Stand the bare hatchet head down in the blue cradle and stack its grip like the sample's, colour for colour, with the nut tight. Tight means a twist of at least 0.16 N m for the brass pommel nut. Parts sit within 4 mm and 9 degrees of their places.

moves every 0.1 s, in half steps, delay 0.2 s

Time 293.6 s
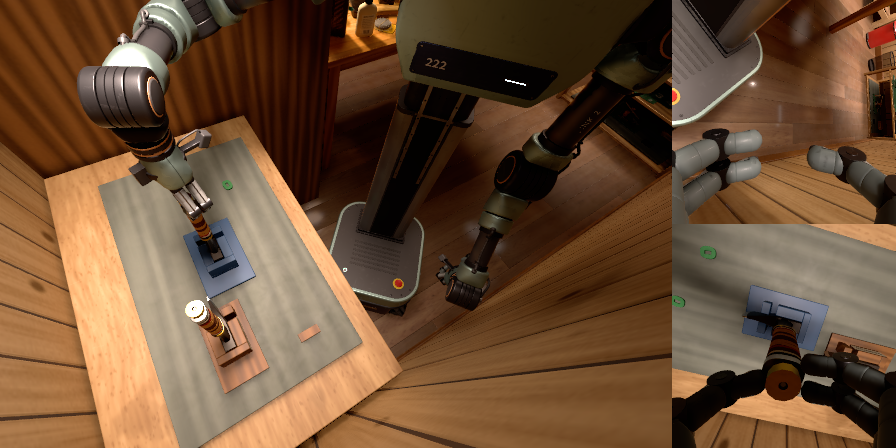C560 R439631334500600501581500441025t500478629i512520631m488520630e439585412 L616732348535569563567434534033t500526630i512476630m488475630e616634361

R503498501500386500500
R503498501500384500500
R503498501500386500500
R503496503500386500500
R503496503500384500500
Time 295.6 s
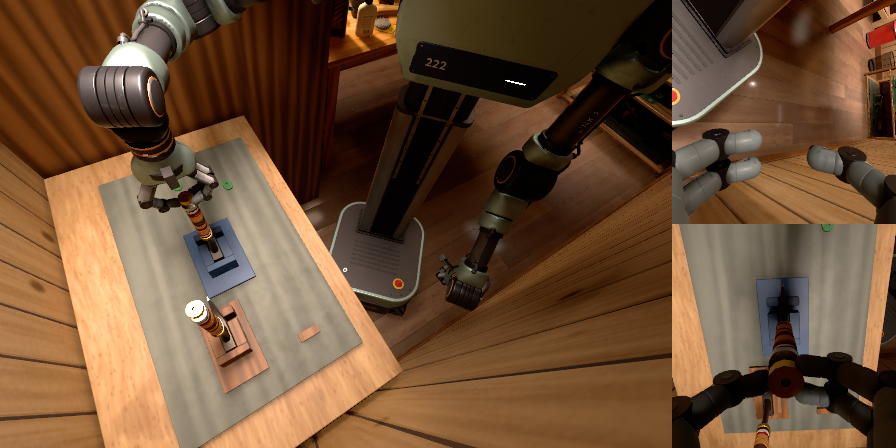C560 R439631334500600500591500541016t500483628i512516630m488514629e438585412 L616732348535569563567434534033t500526630i512476630m488475630e616634361

R503496503499624503500t500513494m500492497
R503496503499620503500t500511494i500489496m500495498
R503496503500620500500t500510495i500490496m500496498
R503498501500624500500t500507496i500492497m500497499
R503498501498622501500
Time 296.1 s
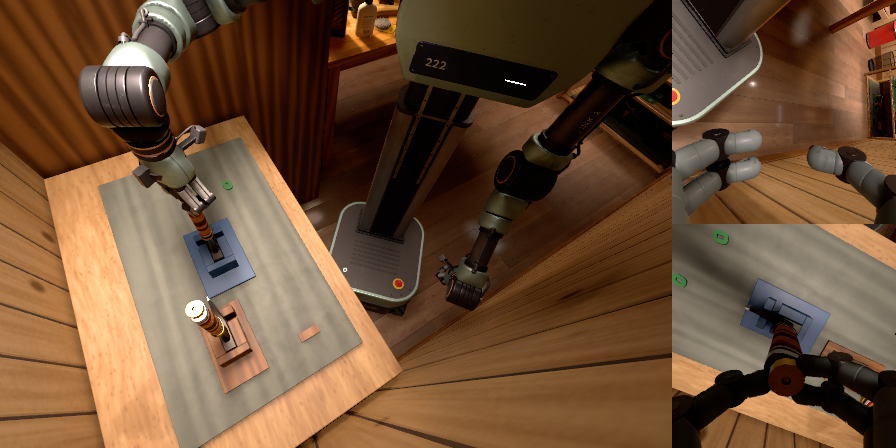C560 R439630334499600500579501438014t500483629i512517630m488512629e438585412 L616732348535569563567434534033t500526630i512476630m488475630e616634361

R503498501498622501500t500506497i500493497m500498499
R503498503500624500500
R504498500500622500500
R504498500501624502500
R504498500501622502500
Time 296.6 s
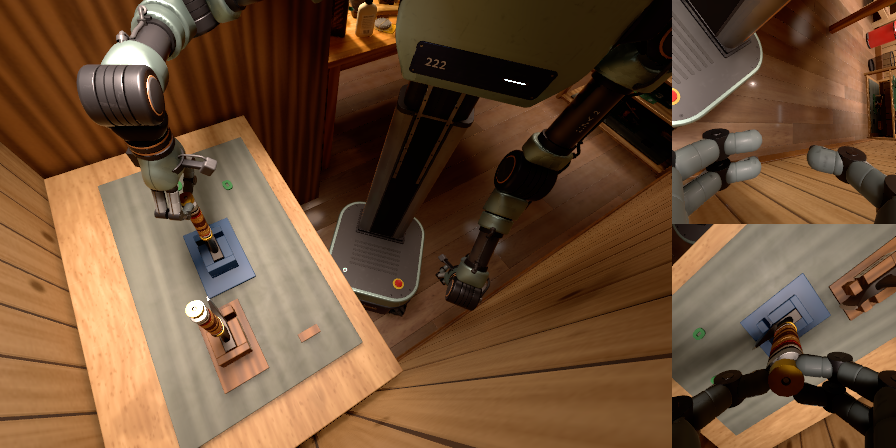C560 R439630334500600500482500402015t500482629i512517631m488514630e438584412 L616732348536569563567434534033t500526630i512476630m488475630e616634361

R503498501498620501500
R503498501498622501500
R503498501500620500500
R504498500500624500500t500506497
R503498501501622502500t500507496i500492496
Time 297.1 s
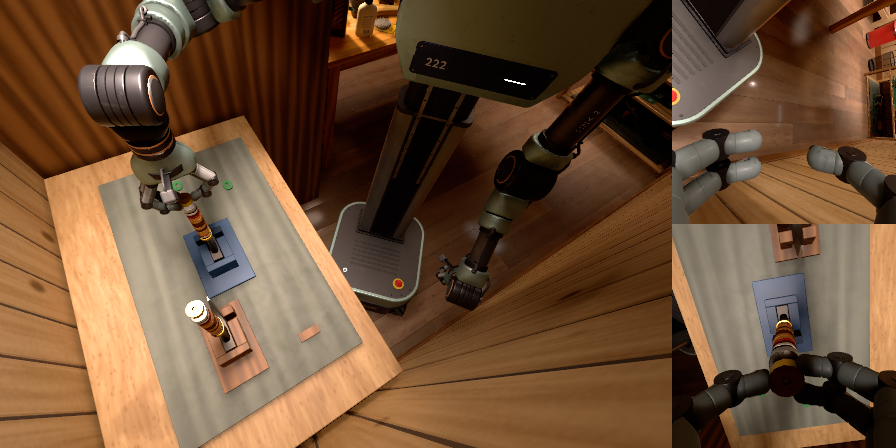C560 R439631334500600500404500471016t500483629i512517630m488514630e438584413 L616732348535569563567434534033t500526630i512476630m488475630e616634361

R503498501501620502500
R503498501500622500500
R501498504498624501500i500494497m500495498
R501498504499614503500i500496498
R503496503500576500500m500492497
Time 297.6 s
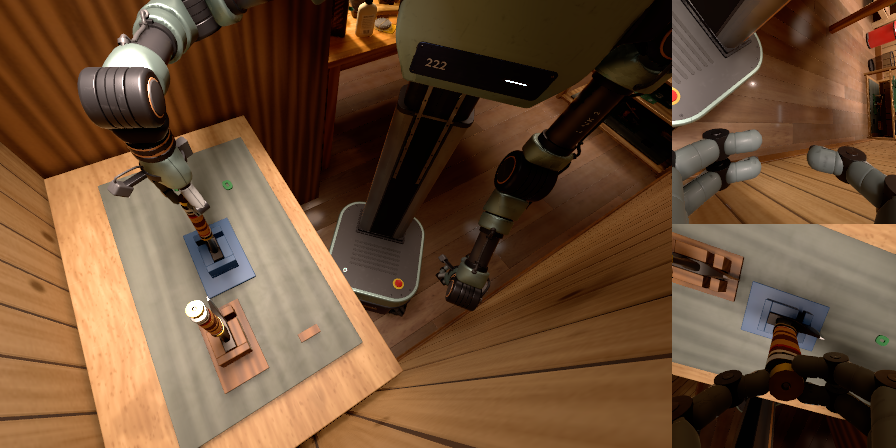C560 R440631334500600500429500571015t500483629i512513629m488516630e439585412 L616732348535569563567434534033t500526630i512476630m488475630e616634361

R504498500500532500500t500507497i500499500
Rt500506498i500502502
hold
Rt500506497i500501501m500492497
Rm500491496
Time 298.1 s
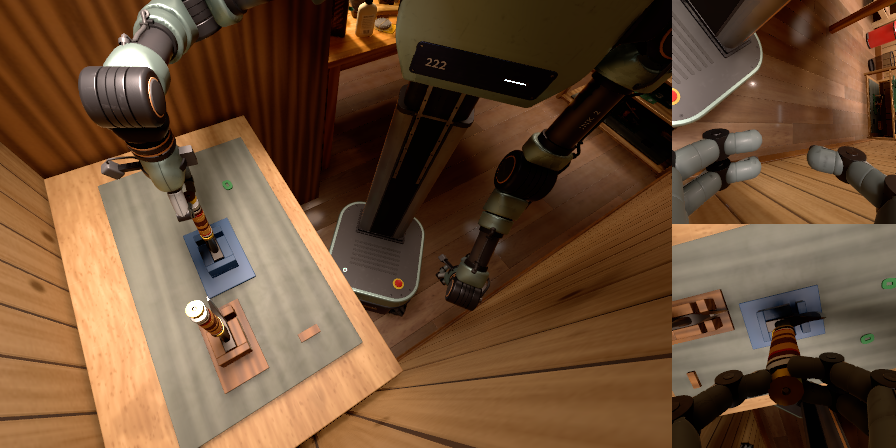C560 R439631334500600501466499594014t500483629i512512629m488518631e439586412 L616732348535569563567434534033t500526630i512476630m488475630e616634361

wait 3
R503498501500494500500t500504498m500494498
R503498501500484500500t500501500m500498500
R503498501500456500500t500499500i500501500m500501500
R503498503500428500500t500497500i500503500m500502500
R503498503500412500500t500496500i500504500m500504500
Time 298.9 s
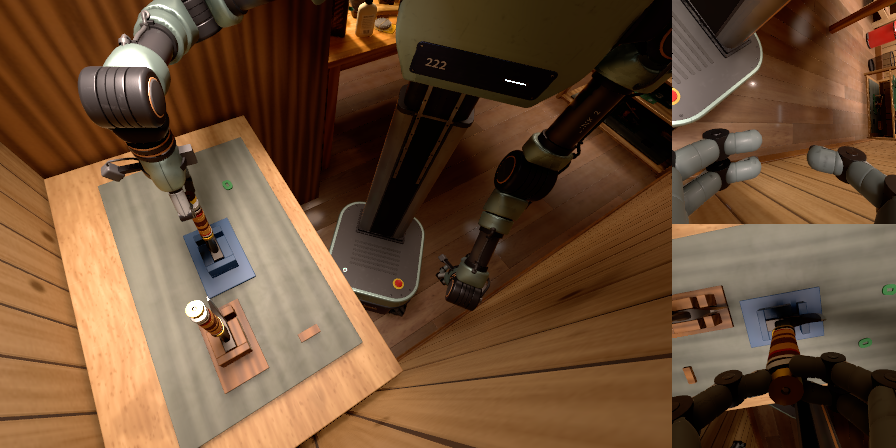C560 R439631334500600501458499591015t500483629i512512629m488518631e439586412 L616732348535569563567434534033t500526630i512476630m488475630e616634361

R501498504498408501500i500504500
R501498504498408501500i500503500
R503496503500414500500m500501500
R504496500500446500500i500501500m500499500
R502498499500478500500m500499500
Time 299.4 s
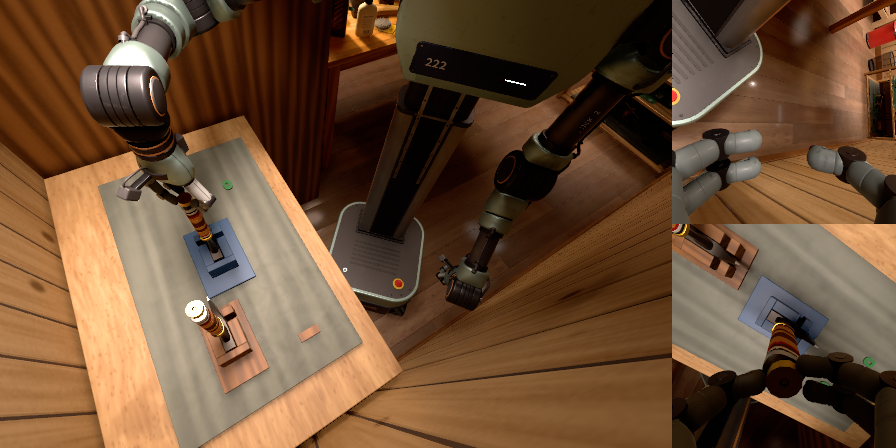C560 R439631334499600500406499535024t500479629i512517630m488522631e438584413 L616732348535569563567434534033t500526630i512476630m488475630e616634361

R503498501
hold
Rt500505500i500501500m500495499
R503498503500504500500i500501501m500494500
R503498501500508500500
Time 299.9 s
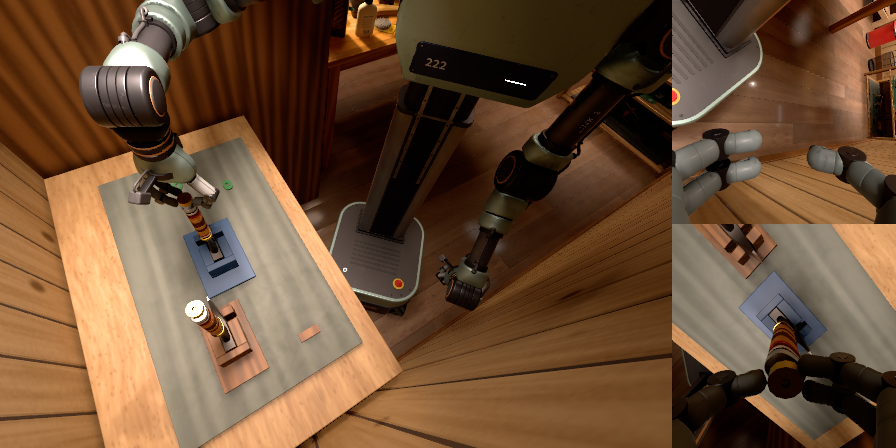C560 R440631334500600500402500519024t500478629i512518630m488521631e438584412 L616732348535569563567434534033t500526630i512476630m488475630e616634361

R503498501500514500500t500498500m500495500
R501498502500518500500t500505497i500494497m500495497
R501498502500520500500t500512493i500489495m500490494
R503496501500520500500t500512494i500491496m500492495
R503496501499520503500
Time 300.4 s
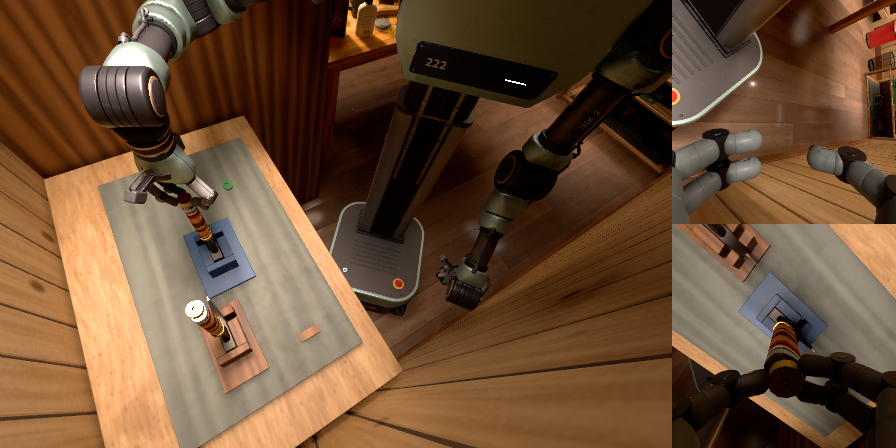C560 R439631334500600500404500529017t500482629i512517630m488515631e438585412 L616732348536569563567434534033t500526630i512476630m488475630e616634361

R503496501499520503500t500511494i500491496
R503496503500518500500t500512493i500489495m500492496
R503496503500520500500t500514492i500488494m500491495
R501496502500520500500t500515490i500487493m500489494
R501496502500520500500t500514491
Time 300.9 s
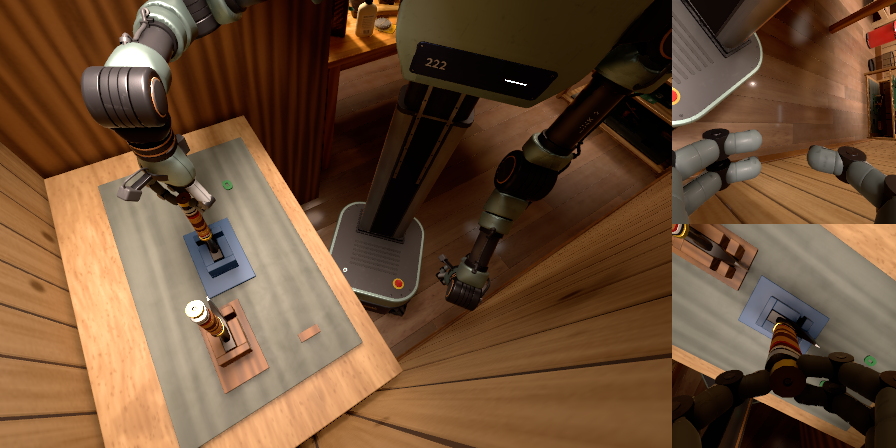C560 R440631334499600500411499545014t500484628i512517630m488514629e438585412 L616732348535569563567434534033t500526630i512476630m488475630e616634361

R503496501500514500500i500489494m500490495
R503496503500510500500t500513492
R503496503500506500500
R501496504500506500500
R503496501500508500500t500512493i500490495m500490495
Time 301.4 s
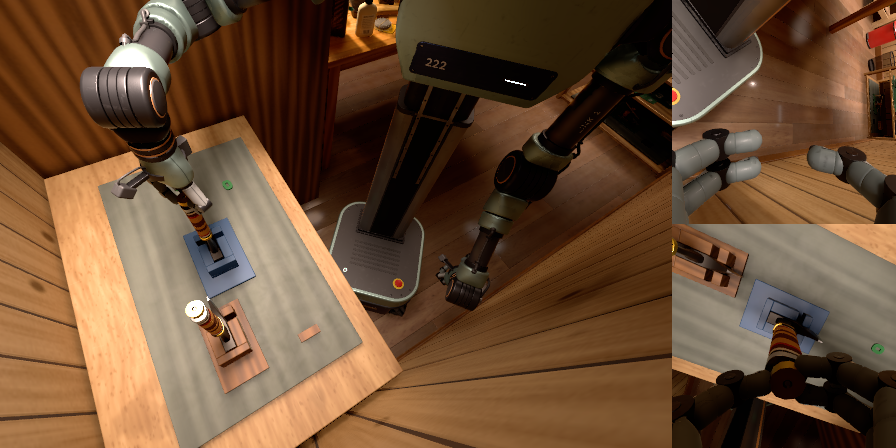C560 R440631334499600500417499556013t500484628i512516629m488514629e439585412 L616732348535569563567434534033t500526630i512476630m488475630e616634361

R503496501500508500500
R503496501500506500500i500491495
R503496503500506500500t500511493
R503496503498508501500
R503496503498508501500
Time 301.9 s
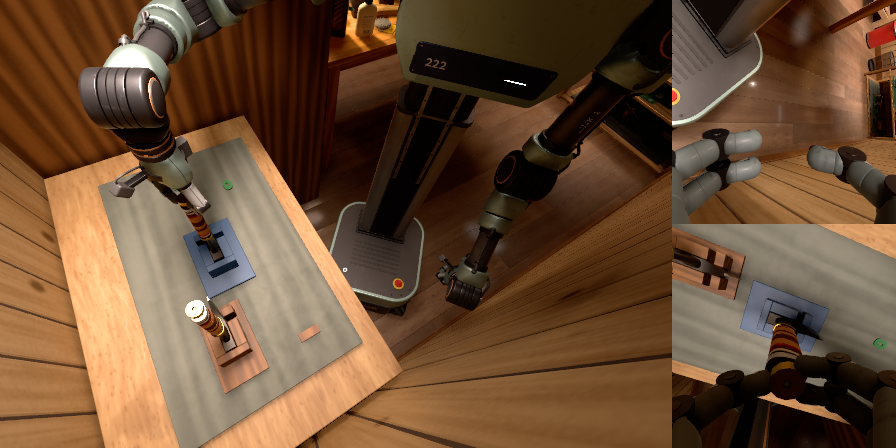C560 R440631334500600501420499561013t500484628i512515629m488515630e439586412 L616732348535569563567434534033t500526630i512476630m488475630e616634361

R501496504500508500500
R503496501500508500500
R503496501500508500500
R503496501500508500500
R503496503500508500500
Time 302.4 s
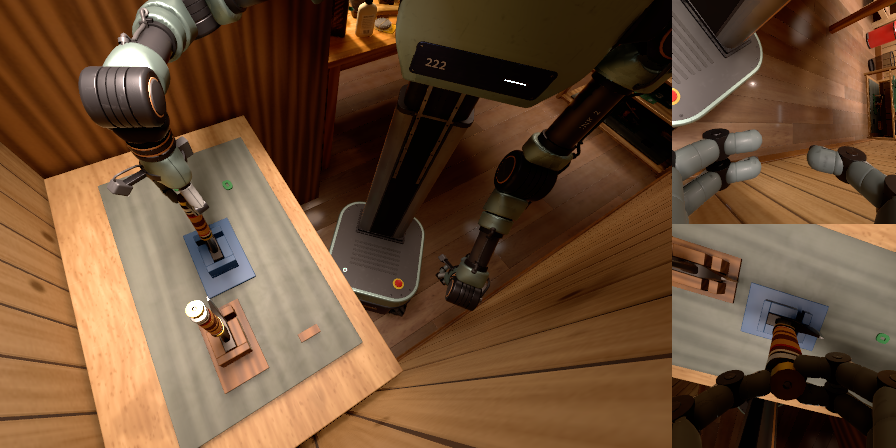C560 R439631334500600500424500565013t500484628i512515629m488515630e438585412 L616732348536569563567434534033t500526630i512476630m488475630e616634361

hold
R503496503501506502500
R503496503501508502500
hold
hold
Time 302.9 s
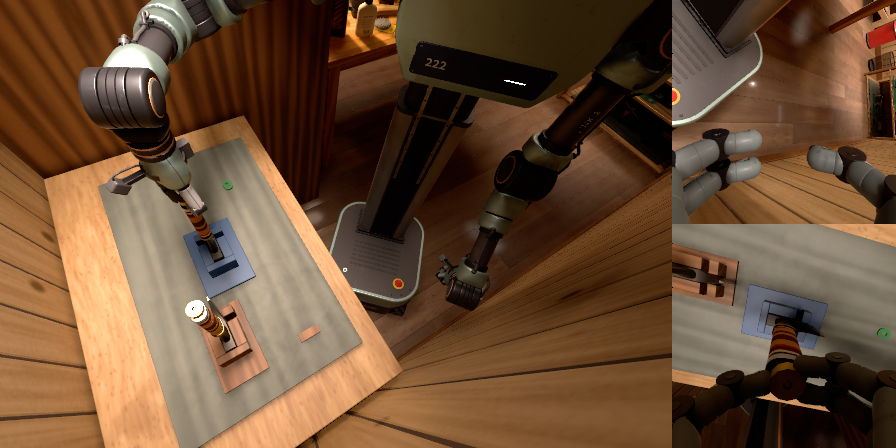C560 R439631334500600501428499569014t500484628i512515629m488515630e439585412 L616732348536569563567434534033t500526630i512476630m488475630e616634361

R503496503498496501500t500508495i500494497m500491496
R503496503498486501500t500503499i500498499m500497499
R503496503500462500500t500499500i500501500m500501500
R503496501500440500500t500498500i500502500m500502500
R503498501500426500500t500497500i500503500m500503500
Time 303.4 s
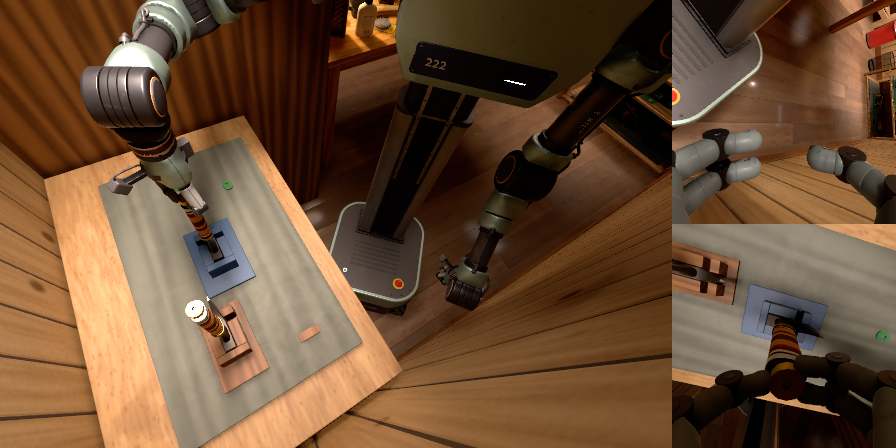C560 R440631334499600500424499565015t500483628i512515630m488516630e438585412 L616732348535569563567434534033t500526630i512476630m488475630e616634361

R501498504500430500500m500503500
R501498504500454500500t500499499
hold
hold
hold
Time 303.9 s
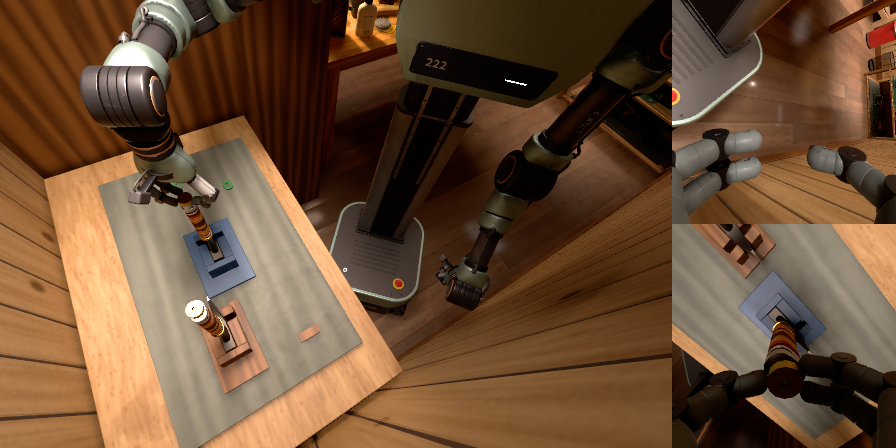C560 R439631334499600500402499518022t500480628i512519630m488519630e438584413 L616732348535569563567434534033t500526630i512476630m488475630e616634361

R503496501500516500500t500500502i500496501m500495501
R503496501500534500500
R503498501498558501500t500500501m500495500
R503498501500574500500t500508497i500497498m500497498
R503498501500584500500t500514492i500492495m500492494
